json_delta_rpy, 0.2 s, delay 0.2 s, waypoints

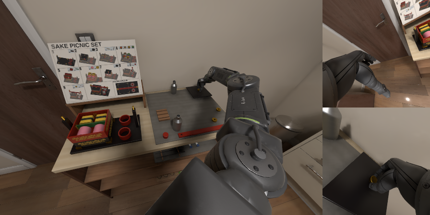R 440 -756 867, 0 1 -100, 87 -50 0, 8, tips 13 25 104, 13 54 105, 5 36 61, -8 34 54, -18 33 49. L 428 341 1163, 0 0 -100, -100 0 0, 81, tips 13 10 103, 18 -89 104, 3 -90 105, -11 -90 102, -24 -88 86. Base. Head -42 43. Camera 114 -57 1331, 54 -50 -68, -67 -74 0

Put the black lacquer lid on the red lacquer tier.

{"right": {"position": {"x": 3.9, "y": 12.7, "z": 43.9}, "rotation": {"roll": -0.3, "pitch": 0.2, "yaw": 0.4}, "grip": 0.00, "thumb": {"thumb_x": 0.9, "thumb_y": 8.5, "thumb_z": -2.3}, "index": {"index_x": 1.4, "index_y": -9.3, "index_z": -2.4}, "middle": {"middle_x": 0.0, "middle_y": 0.0, "middle_z": -4.1}, "ring": {"ring_x": 0.0, "ring_y": 0.0, "ring_z": -3.4}, "little": {"little_x": 1.1, "little_y": 1.0, "little_z": -2.3}}, "left": {"position": {"x": 0.2, "y": -0.2, "z": 0.0}, "rotation": {"roll": -0.1, "pitch": 0.0, "yaw": 0.0}}, "head": {"pan": 0.1, "tilt": 0.0}}
